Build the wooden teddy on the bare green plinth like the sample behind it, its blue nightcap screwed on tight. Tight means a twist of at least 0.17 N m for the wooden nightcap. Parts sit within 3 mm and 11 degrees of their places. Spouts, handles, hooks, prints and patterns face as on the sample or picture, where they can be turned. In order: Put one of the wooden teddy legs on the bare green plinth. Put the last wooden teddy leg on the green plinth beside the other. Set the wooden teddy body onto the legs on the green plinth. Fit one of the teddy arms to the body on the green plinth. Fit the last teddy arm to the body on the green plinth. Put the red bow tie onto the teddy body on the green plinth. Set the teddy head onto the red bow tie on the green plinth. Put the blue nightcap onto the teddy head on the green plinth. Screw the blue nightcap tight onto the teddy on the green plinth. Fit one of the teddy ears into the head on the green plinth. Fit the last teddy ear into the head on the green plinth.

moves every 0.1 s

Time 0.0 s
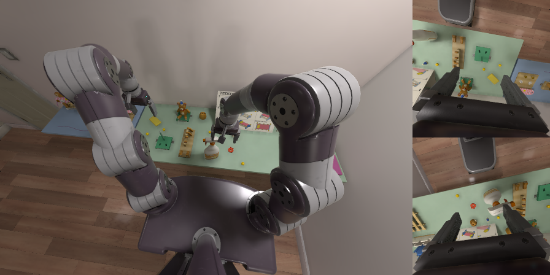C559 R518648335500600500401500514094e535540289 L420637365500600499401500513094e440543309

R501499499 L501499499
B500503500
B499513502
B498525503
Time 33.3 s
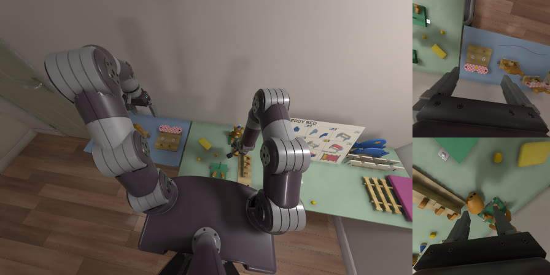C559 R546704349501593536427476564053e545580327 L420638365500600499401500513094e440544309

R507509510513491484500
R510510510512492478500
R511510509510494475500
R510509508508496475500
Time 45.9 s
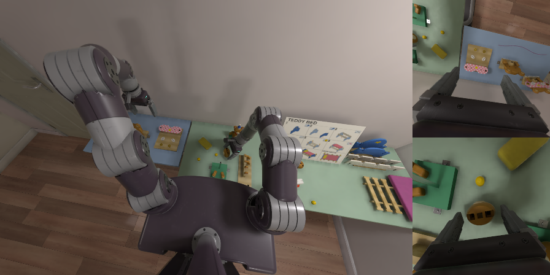C559 R534724350464593491479501598084e553605333 L420637365500600499401500513094e440543309

R501501499500499500460
R501500499501500500460
R500500499501500500490
R500500500500500500490
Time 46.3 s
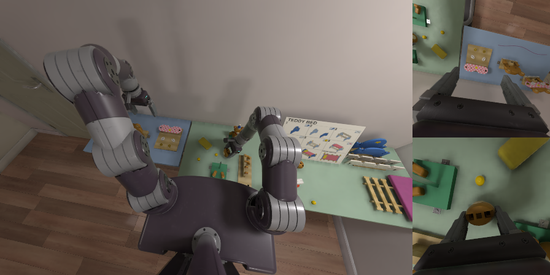C559 R534724351464593491478501598061e553605333 L420637365500600499401500513094e440543309

R500500500500500500490
hold
R500496499
R500491499500498500500
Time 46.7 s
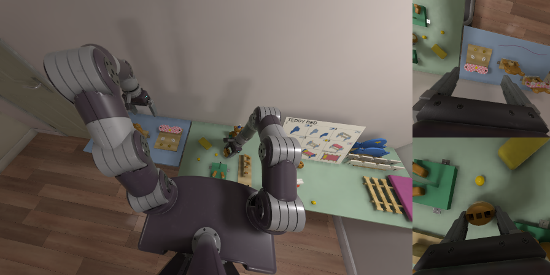C559 R534724350464593491478501598061e553604333 L420637365500600499401500513094e440543309

R500481498500493500500
R498472496500487500500
R496465493500478501500
R495461491500471500500
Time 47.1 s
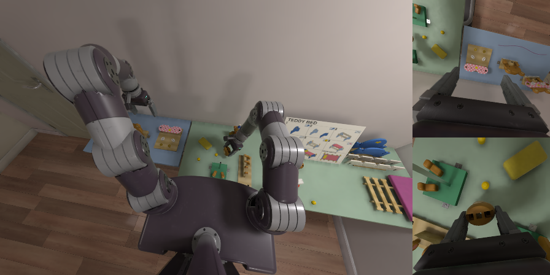C559 R533714349466593485461500592061e551595332 L420637365500600499401500513094e440543309

R495458491499466500500
R494458490499464500500
R491462487499464500500
R487466484499464500500
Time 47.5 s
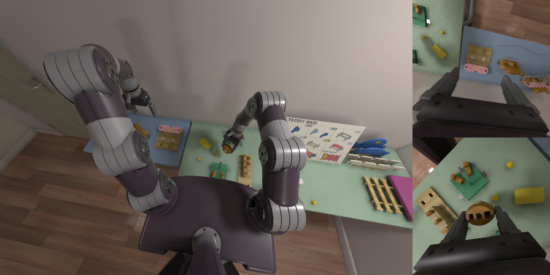C559 R530697345477593471422500563061e544583329 L420637365500600499401500513094e440543309

R483471482499465500500
R481477482500468500500
R484484485500476500500
R490490489499485500500
